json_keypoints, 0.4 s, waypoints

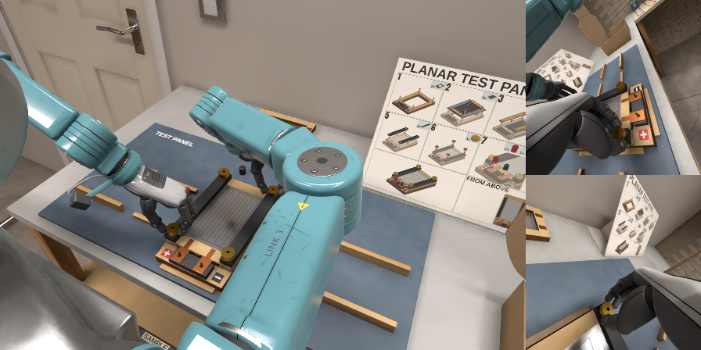R 572 -69 73, 0 0 -100, 47 -89 0, 19, tips 12 29 124, 24 64 126, 6 63 125. L 388 54 68, 0 0 -100, -50 86 0, 20, tips 15 -29 124, 24 -64 125, 7 -64 126. Base. Camera 64 -313 614, 66 35 -67, 47 -88 0
{"right": {"points": [572.3, -68.9, 192.7, 562.9, -51.9, 72.6, 581.3, -86.8, 72.7], "thumb": [12.3, 29.4, 124.3], "index": [24.2, 64.5, 125.7], "middle": [5.8, 63.4, 125.1]}, "left": {"points": [388.2, 53.4, 188.2, 378.0, 71.2, 68.2, 398.2, 36.5, 68.1], "thumb": [15.2, -29.0, 124.5], "index": [23.9, -64.3, 125.5], "middle": [6.5, -64.0, 125.9]}, "base": [0.0, 0.0, 0.000]}

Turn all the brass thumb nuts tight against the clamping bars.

{"right": {"points": [571.4, -69.3, 204.4, 550.1, -55.7, 84.3, 593.4, -83.5, 84.5], "thumb": [13.6, 23.8, 123.9], "index": [24.1, 70.6, 125.4], "middle": [5.8, 69.4, 124.7]}, "left": {"points": [388.7, 53.6, 186.7, 386.8, 65.1, 66.7, 390.8, 43.3, 66.6], "thumb": [16.4, -46.8, 118.1], "index": [22.9, -55.6, 122.4], "middle": [5.5, -54.1, 121.4]}}
